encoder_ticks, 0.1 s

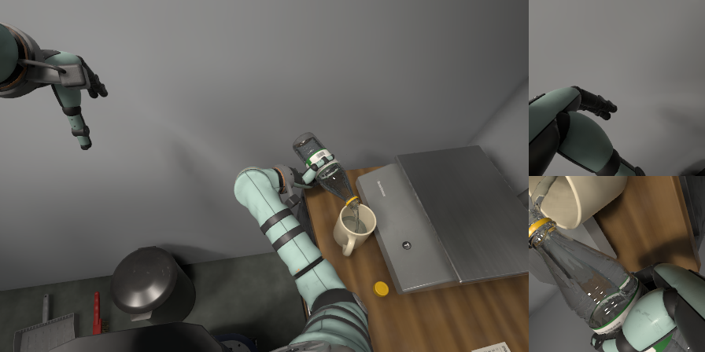R joints 18 24 -19 96 92 121 42, 462 -425 138, 31 -89 34, 14 -31 -94, 36, tips 12 14 104, 18 62 105, 4 62 105. L joints 131 42 -89 112 118 -94 126, 405 -23 404, 0 0 -100, -100 0 0, 81, tips 13 10 103, 18 -89 104, 3 -90 105. Torso joints 292. Camera 82 -214 681, 56 -8 -83, -14 -99 0
2258,2321,1829,3142,3092,3430,2523,36,12,14,104,18,62,105,4,62,105,3544,2531,1038,3320,3392,983,3481,81,13,10,103,18,-89,104,3,-90,105,292

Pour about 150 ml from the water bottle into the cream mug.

2258,2322,1830,3144,3094,3430,2522,21,15,39,98,17,43,100,4,50,102,3544,2531,1038,3320,3392,983,3482,81,13,10,103,18,-89,104,3,-90,105,292
